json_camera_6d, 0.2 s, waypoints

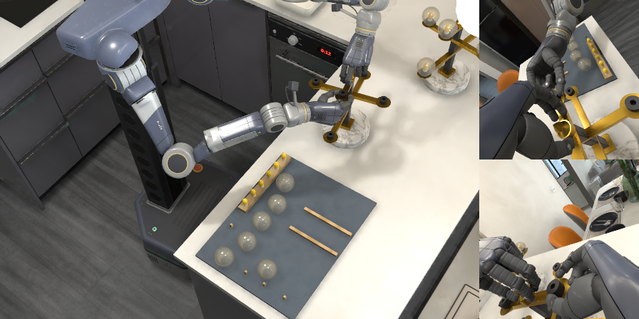R 307 -193 1806, 56 -52 64, 83 41 -38, 14, tips 15 27 124, 15 69 125, 6 44 75, -10 41 66, -22 40 59. L 335 -255 1836, 7 59 80, 43 -74 51, 33, tips 16 -22 124, 24 -70 125, 6 -70 125, -10 -41 59, -22 -41 53. Base. Camera 1614, -8 -59 -80
{"right": {"position": [0.307, -0.193, 1.806], "rotation": [0.063, -0.746, -0.663, 0.828, 0.409, -0.382], "gripper": 0.014, "thumb": [0.015, 0.027, 0.124], "index": [0.015, 0.069, 0.125], "middle": [0.006, 0.044, 0.075], "ring": [-0.010, 0.041, 0.066], "little": [-0.022, 0.040, 0.059]}, "left": {"position": [0.335, -0.255, 1.836], "rotation": [-0.899, -0.311, 0.308, 0.432, -0.742, 0.513], "gripper": 0.033, "thumb": [0.016, -0.022, 0.124], "index": [0.024, -0.070, 0.125], "middle": [0.006, -0.070, 0.125], "ring": [-0.010, -0.041, 0.059], "little": [-0.022, -0.041, 0.053]}, "base": [0.000, 0.000, 0.000]}

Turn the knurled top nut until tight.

{"right": {"position": [0.308, -0.192, 1.806], "rotation": [0.064, -0.746, -0.663, 0.828, 0.410, -0.382], "gripper": 0.012, "thumb": [0.016, 0.029, 0.124], "index": [0.015, 0.069, 0.125], "middle": [0.006, 0.044, 0.075], "ring": [-0.010, 0.041, 0.066], "little": [-0.021, 0.040, 0.059]}, "left": {"position": [0.335, -0.255, 1.836], "rotation": [-0.910, -0.291, 0.295, 0.408, -0.754, 0.515], "gripper": 0.034, "thumb": [0.015, -0.022, 0.124], "index": [0.024, -0.071, 0.125], "middle": [0.006, -0.072, 0.125], "ring": [-0.010, -0.040, 0.064], "little": [-0.022, -0.040, 0.056]}, "base": [0.000, 0.000, 0.000]}
